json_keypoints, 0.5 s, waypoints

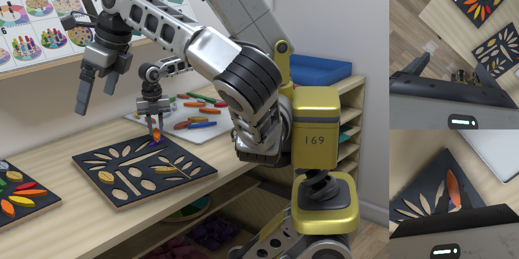R 458 -266 61, 0 0 -100, -94 -35 0, 24. L 365 319 386, 40 -2 -91, -5 -100 0, 110. Base. Camera -46 1120 668, 24 -89 -38, -97 -23 -7
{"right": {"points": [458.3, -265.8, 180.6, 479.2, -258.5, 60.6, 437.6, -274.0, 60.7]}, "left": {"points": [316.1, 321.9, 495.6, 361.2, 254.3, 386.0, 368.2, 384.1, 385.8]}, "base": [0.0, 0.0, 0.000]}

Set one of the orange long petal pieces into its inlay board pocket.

{"right": {"points": [533.1, -193.9, 178.6, 550.2, -190.0, 58.6, 516.4, -198.0, 58.5]}, "left": {"points": [316.2, 321.5, 495.4, 361.2, 253.7, 385.8, 368.3, 383.6, 385.6]}, "base": [0.3, 0.0, 0.000]}
